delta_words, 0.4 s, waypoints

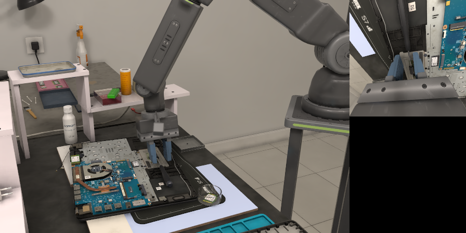R -38 435 841, 9 98 -16, -96 4 -29, 26. Camera 477, 0 36 93, 100 0 0

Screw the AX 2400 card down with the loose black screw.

R right 28 down 10 near 93 tipaway 7 tipleft 5
